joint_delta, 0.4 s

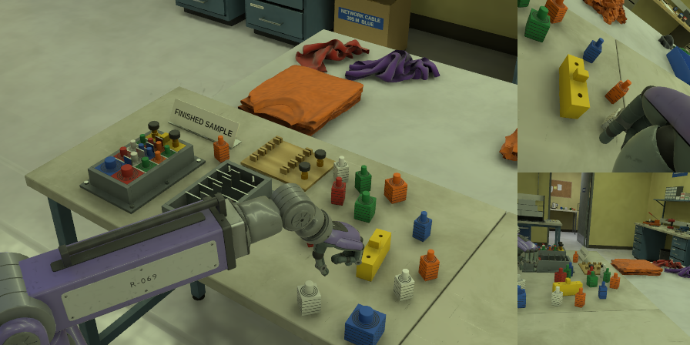R joints 5 93 11 3 -56 -4, 651 -32 115, 0 1 -100, 100 -3 0, 20, tips 15 20 122, 15 75 123, 6 36 87, -8 32 79, -18 33 70. Torso joints 652. Base. Camera -2 -914 1115, 39 72 -58, 87 -50 -3

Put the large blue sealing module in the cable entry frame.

R562494510424504619501t500500500i500500500m500499500r500500500l500500501 B500500500
